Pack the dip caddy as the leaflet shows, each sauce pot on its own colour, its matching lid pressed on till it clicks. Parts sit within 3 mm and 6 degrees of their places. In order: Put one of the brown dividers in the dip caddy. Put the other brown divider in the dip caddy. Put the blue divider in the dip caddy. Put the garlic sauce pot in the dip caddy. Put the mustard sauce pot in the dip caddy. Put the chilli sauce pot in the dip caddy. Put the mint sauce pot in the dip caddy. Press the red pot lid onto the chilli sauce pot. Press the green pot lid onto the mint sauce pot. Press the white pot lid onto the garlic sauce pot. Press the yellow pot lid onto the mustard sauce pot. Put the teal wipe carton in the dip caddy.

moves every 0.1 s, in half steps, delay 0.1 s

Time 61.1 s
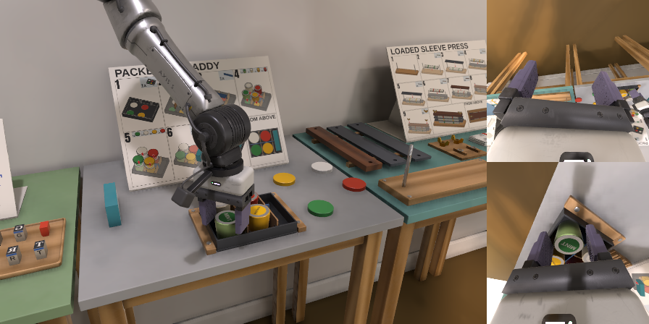C525 R493597391500600500409500541057e447493428 L612546331500600500400500498094e656503400

R524476520
R549484538
R576494554
R592500567
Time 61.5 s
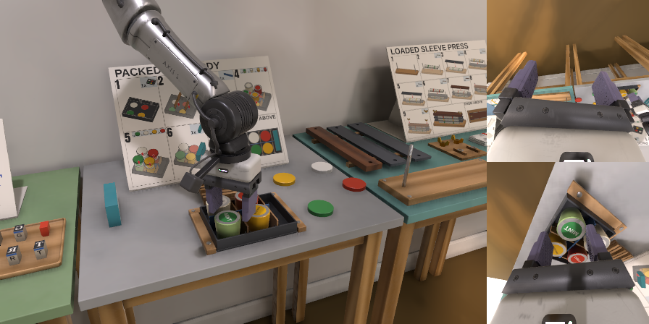C525 R498592395500600500409500541058e447493430 L612546331500600500400500498094e656503400

R602500573
R603500575
R602500574
R602500573
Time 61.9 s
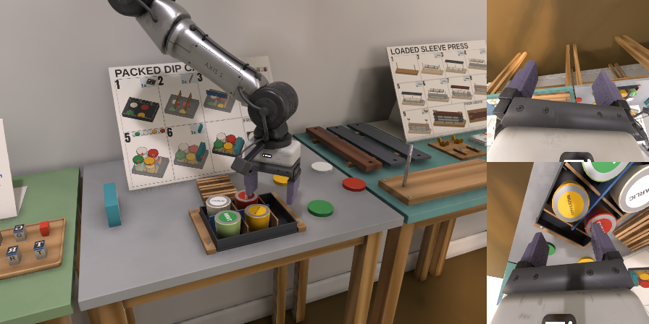C525 R518592409500600500409500541073e457499438 L612546331500600500400500498094e656503400

R602500573e573530547
R603500575e575526548
R603500575e578522544
R600500574e581520541
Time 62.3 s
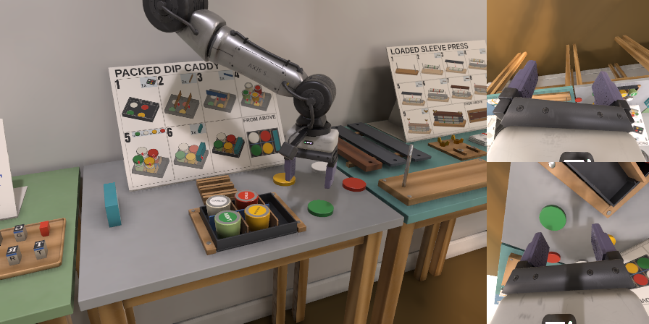C525 R539592425500600500409500541073e471506447 L612546331500600500400500498094e656503400

R602500573e583516540
R594500570
R585498561500498500500
R560504544
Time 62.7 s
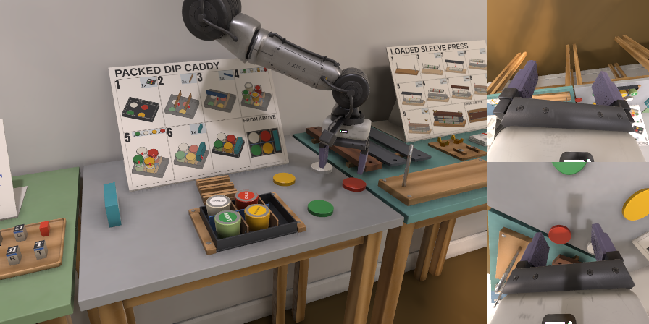C525 R559592440500600500409500541073e488509455 L612546331500600500400500498094e656503400

R535514524
R513518510
R504516505
R503510501
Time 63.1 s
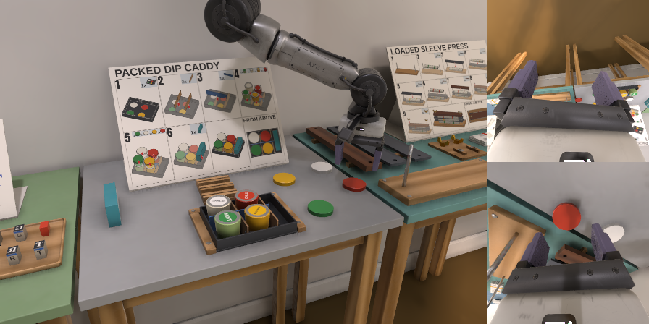C525 R568594446500600500409500541073e497510458 L612546331500600500400500498094e656503400

R500508500
R499506498
hold
hold
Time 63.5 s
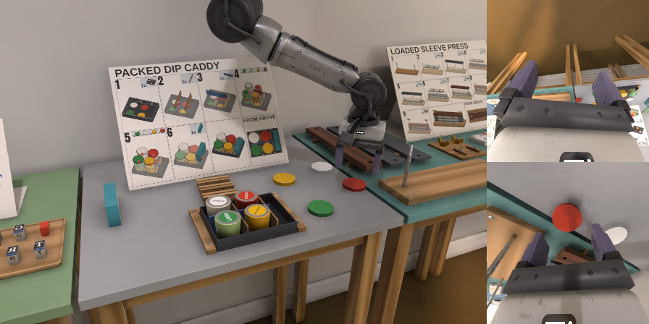C525 R568596446500600500409500541073e498510457 L612546331500600500400500498094e656503400

hold
R498510501
R498522501
R499536498
R499542498502502499500
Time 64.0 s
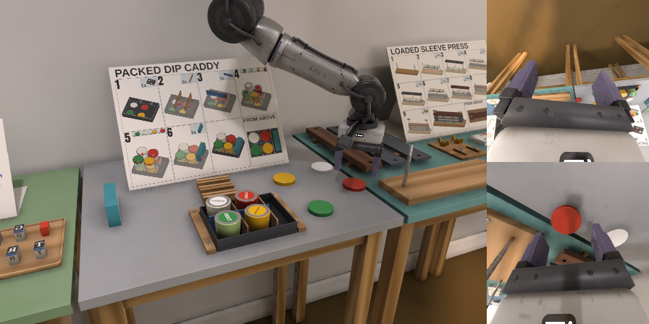C525 R568598446500600500409500541073e499510457 L612546331500600500400500498094e656503400

R499538498
R500528500500500500460
R500514500500500500460
R502504499500500500460
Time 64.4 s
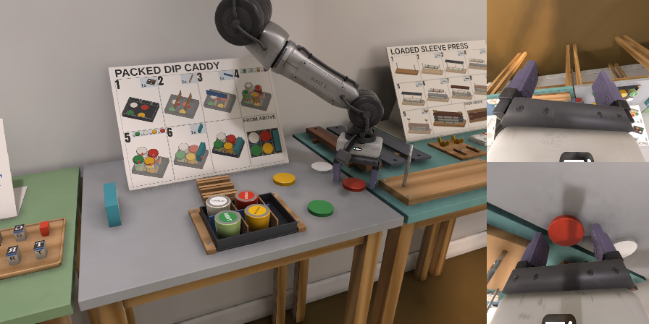C525 R568606446500600500409500541073e503511454 L612546331500600500400500498094e656503400

R500500500500500500460
R500500500500500500460
R500500500500500500460
R500498500500500500490
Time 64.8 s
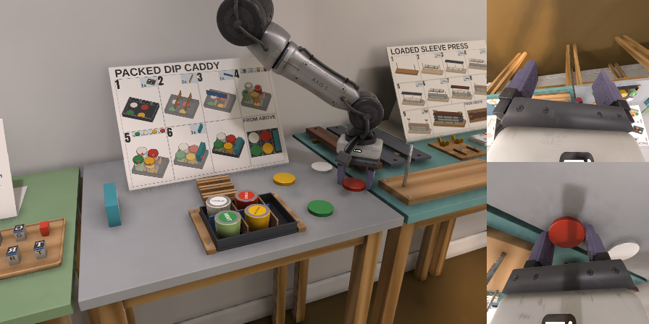C525 R568607446500600500409500541054e503511454 L612546331500600500400500498094e656503400

R500486500500500500490
R497470499500500500490
R484442494
R468424486
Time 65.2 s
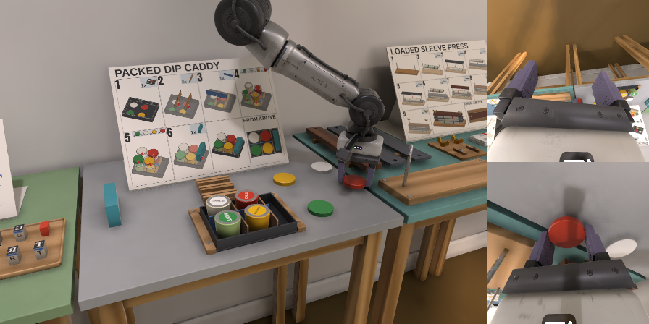C525 R568604446500600500409500541054e501511455 L612546331500600500400500498094e656503400

R434434470
R404456455
R383480442
R379494442
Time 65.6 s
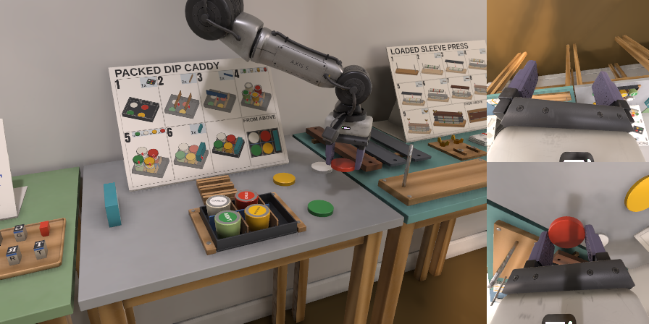C525 R556591440500600501409500541054e484508456 L612546331500600500400500498094e656503400

R379500442
R379500442
R378500440
R381502443e421458469
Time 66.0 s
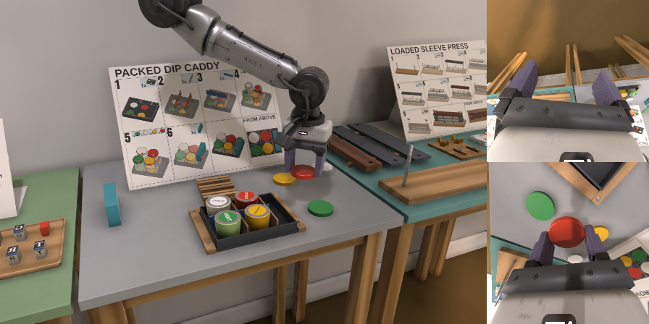C525 R531590428500600500409500541054e464502448 L612546331500600500400500498094e656503400

R392502447
R407500457
R434502468
R461506480
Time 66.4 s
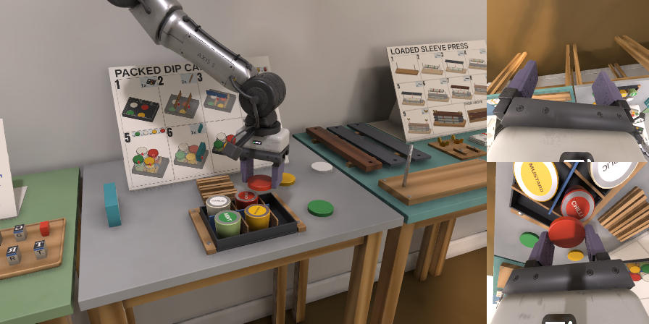C525 R509590417500600501409500541054e449494442 L612546331500600500400500498094e656503400

R486510493
R496510500
R498508501
R500506500
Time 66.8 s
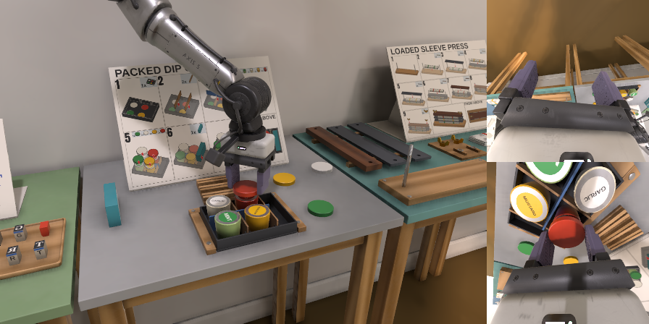C525 R503591415500600500409500541054e447492440 L612546331500600500400500498094e656503400

hold
hold
hold
R500506500
